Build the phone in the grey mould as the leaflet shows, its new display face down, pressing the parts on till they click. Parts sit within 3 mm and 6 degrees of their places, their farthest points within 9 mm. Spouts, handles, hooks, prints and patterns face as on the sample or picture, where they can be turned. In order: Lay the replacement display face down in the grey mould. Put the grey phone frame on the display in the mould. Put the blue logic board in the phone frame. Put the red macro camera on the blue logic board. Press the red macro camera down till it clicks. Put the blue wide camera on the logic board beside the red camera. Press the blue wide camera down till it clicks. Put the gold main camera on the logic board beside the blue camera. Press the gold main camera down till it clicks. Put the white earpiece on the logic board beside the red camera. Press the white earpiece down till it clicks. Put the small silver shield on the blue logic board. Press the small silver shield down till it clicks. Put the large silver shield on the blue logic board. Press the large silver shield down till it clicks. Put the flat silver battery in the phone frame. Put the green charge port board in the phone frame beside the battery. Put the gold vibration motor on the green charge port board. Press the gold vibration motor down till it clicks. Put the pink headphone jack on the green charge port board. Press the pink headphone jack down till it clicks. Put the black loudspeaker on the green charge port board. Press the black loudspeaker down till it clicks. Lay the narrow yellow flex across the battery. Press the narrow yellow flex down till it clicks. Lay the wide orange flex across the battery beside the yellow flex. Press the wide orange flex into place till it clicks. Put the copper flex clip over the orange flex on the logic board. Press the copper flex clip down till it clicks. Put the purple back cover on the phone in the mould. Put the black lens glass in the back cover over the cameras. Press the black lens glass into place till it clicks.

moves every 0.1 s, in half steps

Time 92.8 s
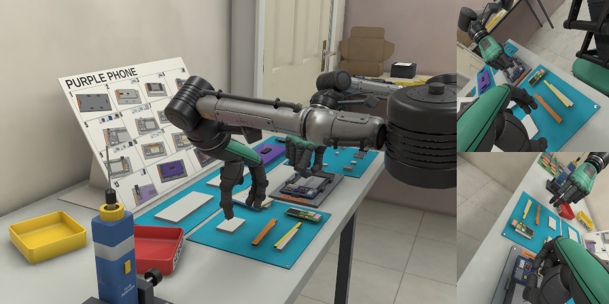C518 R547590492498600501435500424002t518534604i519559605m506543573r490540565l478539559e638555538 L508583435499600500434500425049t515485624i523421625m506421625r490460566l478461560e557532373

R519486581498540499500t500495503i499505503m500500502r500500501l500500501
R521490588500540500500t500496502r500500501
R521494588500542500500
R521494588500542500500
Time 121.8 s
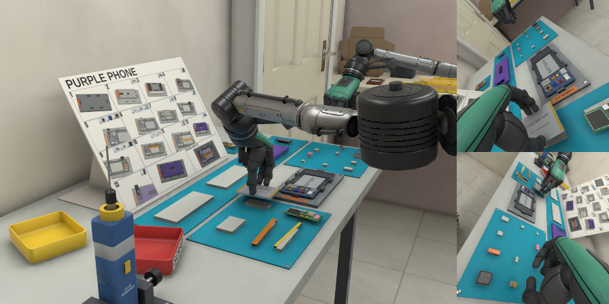C518 R583582570500600501429501430007t517531606i518563608m506543574r490540566l478539560e673545557 L519590481500600499462499407041t514482624i523427625m506424625r490458556l478459551e555535393

L541486529502460501500
L543488530503460499500
L543492530501460498500
L541494529500458500500e497474489
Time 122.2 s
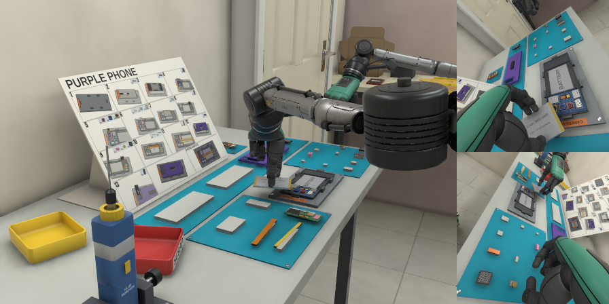C518 R583582570500600501429501430007t517531606i518563608m506543574r490540566l478539560e673545557 L527588487500600500489500401041t514482624i523427625m506424625r490457556l478458551e555533387

L542496532500458500500
L542496532502460501500
L541498529500460500500
L538500526500458500500
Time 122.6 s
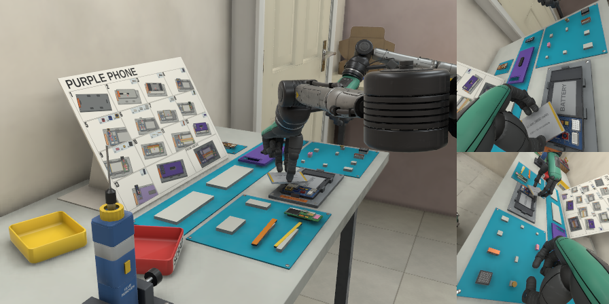C518 R583582570500600501429501430007t517531606i518563608m506543574r490540566l478539560e673545557 L535588493499600500517500402041t514482624i523427625m506424625r490457556l478458551e555528387

L536502526500458500500
L534504525500458500500
L531504522500460500500
L527504521500460500500
